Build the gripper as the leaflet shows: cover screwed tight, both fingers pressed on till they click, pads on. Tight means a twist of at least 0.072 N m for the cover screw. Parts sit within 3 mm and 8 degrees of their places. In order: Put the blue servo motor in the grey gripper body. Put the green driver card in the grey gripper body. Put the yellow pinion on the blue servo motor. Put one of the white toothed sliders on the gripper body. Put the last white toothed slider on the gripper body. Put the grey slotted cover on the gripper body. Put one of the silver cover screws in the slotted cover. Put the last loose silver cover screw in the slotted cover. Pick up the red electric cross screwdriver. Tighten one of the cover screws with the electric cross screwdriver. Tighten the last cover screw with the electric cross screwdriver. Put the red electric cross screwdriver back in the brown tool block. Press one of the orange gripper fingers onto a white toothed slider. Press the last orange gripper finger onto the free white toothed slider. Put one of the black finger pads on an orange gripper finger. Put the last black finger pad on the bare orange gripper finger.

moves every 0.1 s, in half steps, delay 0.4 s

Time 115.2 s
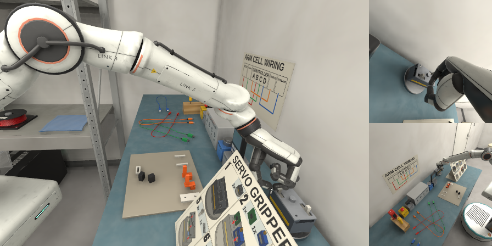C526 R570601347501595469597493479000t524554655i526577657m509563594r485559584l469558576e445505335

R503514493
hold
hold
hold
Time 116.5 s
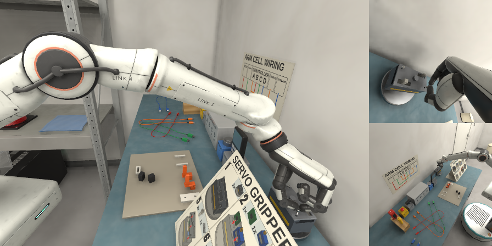C526 R580604334501595470595490471000t524554655i526577657m509563594r485559584l469558576e451513331

Ri500498499m500500502
R497502497t501502499m500500502r500499502l500499502
R499502497
R499504497m500500502
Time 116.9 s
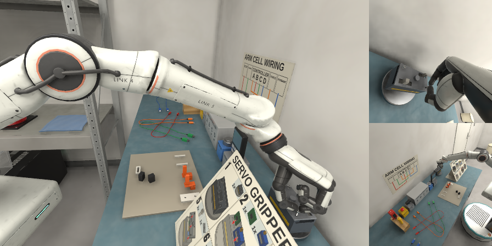C526 R580605334500595470595490471000t523555655i526577657m509563596r486559585l470557577e452514331

R498504499r500500501l501500501
R498504499
R498502499
R497502497m500500501
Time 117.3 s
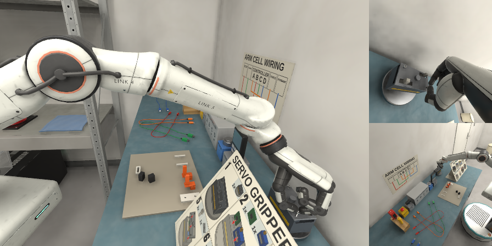C526 R580606334500595470595490471000t524555655i526577657m509562597r486558587l469556579e452514331

hold
hold
hold
Rt500501499i500499499
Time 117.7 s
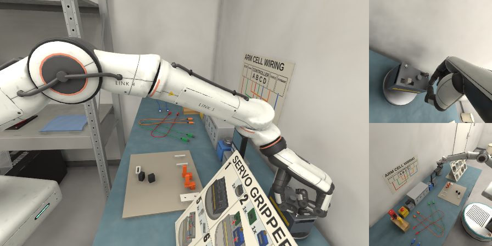C526 R580607334500595470595490471000t524555655i526577657m509562598r486558588l470556579e452515331

Rt500499500i500499500
Ri500501500
Rt500498500i500502500
R498498499t500497500i499504500r500500501l500500501
Rt500495500i499506500m500500503r500500503l500500502
Rl500500502
Rt501498500m499499504r500500503l500500502
Rm499500503r500500503l500500502
Rm499500503l501500502
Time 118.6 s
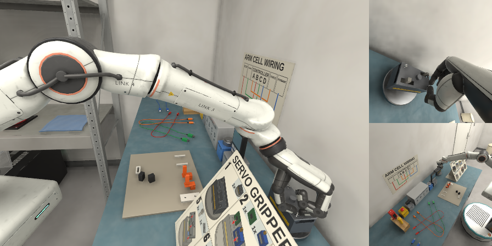C526 R580608334500595470595490471000t524553655i526579657m509562599r486558588l470556580e452515331

Rr500499502l501500502
hold
R496486499m500500501l500499501
R496466500
R492446510503496499500
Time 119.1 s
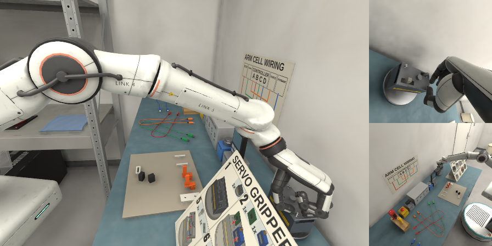C526 R580608334500595470595490471002t525549655i525585657m509562604r486558593l469556583e452515331

R483436521509490499500
R474428533517484500500
R469426541521480502500
R467424547525478503500
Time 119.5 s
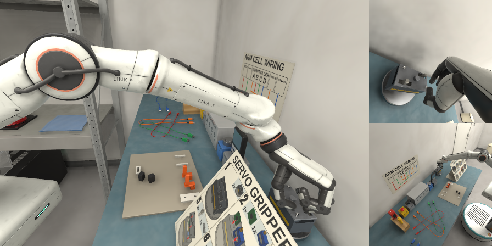C526 R580603335501595470595490471002t525549655i525585657m509561605r486557594l469555585e451513331

R466428549526478504500
R465430551526478504500
R465430551526478506500i501499500
R467430551525478508500
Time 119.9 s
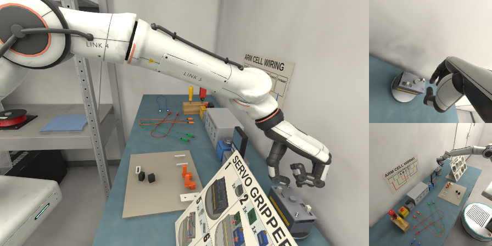C526 R575588344504598482598493483002t525549655i525585657m509561605r486557594l469555585e443501329

R468434550525478508500
R470446550523480507500i499500499
R472466545515488506500
R479486532509494504500
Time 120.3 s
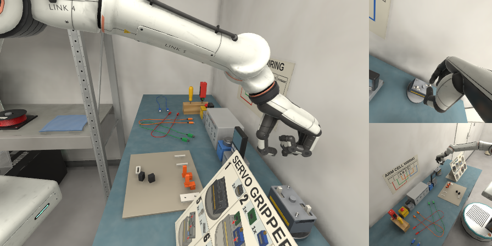C526 R568573357503600500600497498002t525549655i526585657m509561605r486557594l469555585e435490325

R488494515
hold
hold
hold
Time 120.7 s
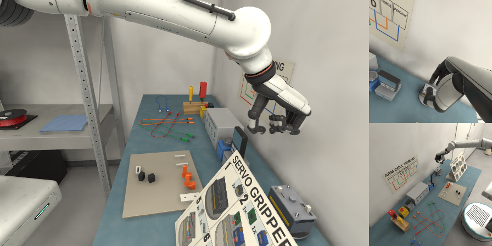C526 R562563368499599512600500510002t525549655i525584657m509562605r486557594l469555585e431487324

Rt500499501i500502503m500500501
Rt500489511i498515515m499499514
Rt499466522i499536522m497518547
Rt500449520i503553516m497558566
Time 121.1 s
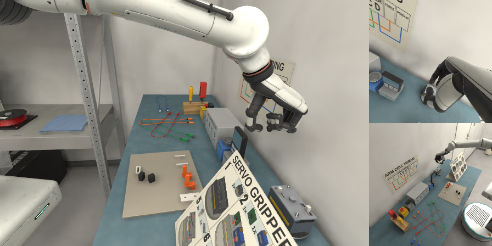C526 R561563369498599514599500510002t525549655i525584656m509562605r486557594l469555585e430486324

Rt498449509i508545505m500577555
Rt498469499i508526498m503561524
Ri506510498m503532503
Rt499494498m502517499
hold
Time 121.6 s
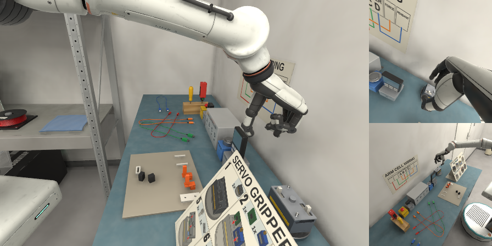C526 R561563369498599514599500510084t524508678i526631679m505595666r486557594l469555585e431486324

hold
Rm500501500
hold
hold
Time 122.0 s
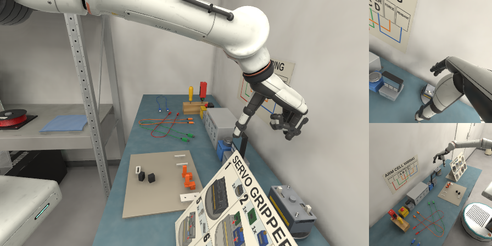C526 R561563369498599514599500510136t522486675i533649677m509644678r486557594l469555585e430486324

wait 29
B500502500
B498509500
R498498499 B496518500
B494528500
B493537500
B491545500
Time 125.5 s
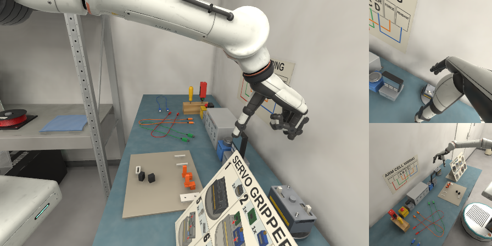C526 R561563369498599514599500510136t522484675i533649677m509649678r486557594l469555585e430486326

B490551500
B488558500
B487562500
B487565500
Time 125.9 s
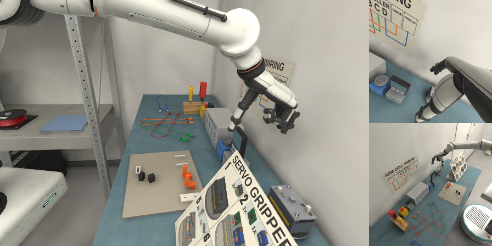C526 R560563380498599514599500510136t522484675i533649677m509649678r486557594l469555585e429486336

B487567500
B487566500
B487563500
B487563500
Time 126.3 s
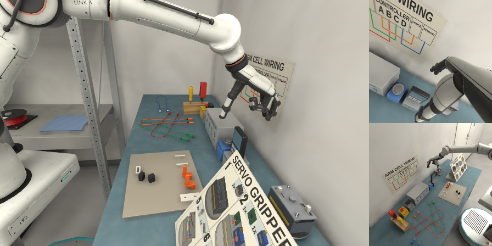C526 R557563406498599514599500510136t522484675i533649677m509649678r486557594l469555585e426486361

B489557500
B490552500
B491546500
B492537500
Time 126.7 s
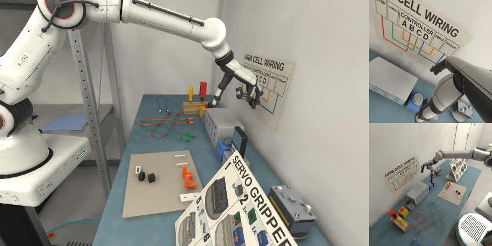C526 R554563435498599514599500510136t522484675i533649677m509649678r486557594l469555585e423486391

B494528500
B496519500
B498509500
hold
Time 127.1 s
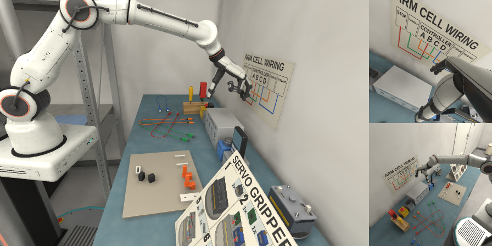C526 R552563459498599513599500510136t522484675i533649677m509649678r486557594l469555585e421486414

hold
hold
hold
hold
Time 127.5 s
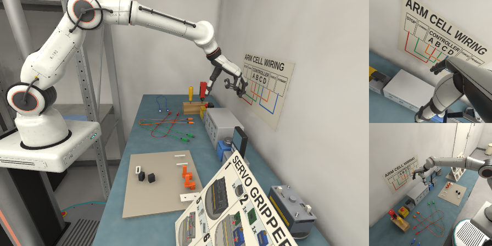C526 R550563468498599513599500510136t522484675i533649677m509649678r486557594l469555585e420486423

hold
hold
hold
hold
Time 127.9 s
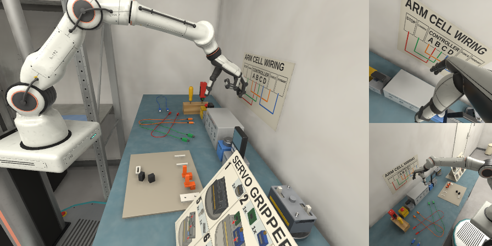C526 R550563468498599514599500510136t522484675i533649677m509649678r486557594l469555585e420486423

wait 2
R496484511t500508502i500498501m500498500
R492472531502500501500t500514502i500493501m500492500
R489472556506500500500t500518502i500489501m500487500
R486482574509500499500t499513500i500488500m500487500
R485492588513498501500t499511500i500489500m500487500
R482496594514498501500t500511500i500489500m500488501
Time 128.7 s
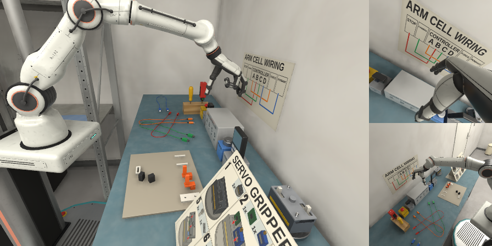C526 R550561470498599514599500510136t522488676i533647677m509648678r486557594l469555585e420486423

R482500594516500502500t500514500i500488500m500488500
R484500595517500500500t500512500i501489500m500488500
R484500597517498500500t500510500i501489500m500488500
R484502597517498500500t500509500i500488500m500488500
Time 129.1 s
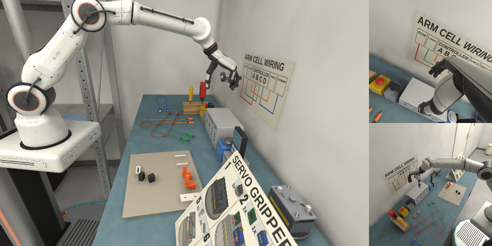C526 R548558488498598521599500511105t521506677i533632678m509631678r486557594l469555585e420488428

R482502594517500500500i500488500m500489500
R482502594517500500500t500501500i500499500m500498500r500500499
R484500595517498500500t501510498i500495499m500494498r500501497l501501497
R484502597517498500500t500501500i500497500m500498500r500501500l501500500
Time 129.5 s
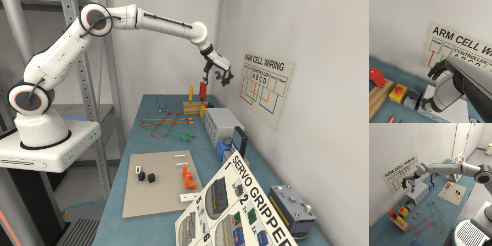C526 R545559510496595532599500512075t521520677i534617678m509616678r486557594l469555585e421491435

R484502595517500500500t500506499i499493499m500495499r500500499l501500499
R484502597517500500500t499496501i500499500m500501501r500499502l500500502
R484504590517500500500l500500501
R485510587516500502500r500500501
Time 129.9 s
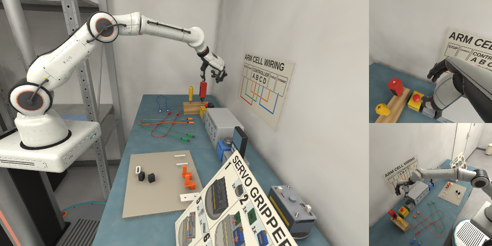C526 R541560532495590543599500512059t522528676i534609678m509608677r486557592l470556583e423496442

R489514573513500501500
R491520557
R492522536505500498500
R496522516
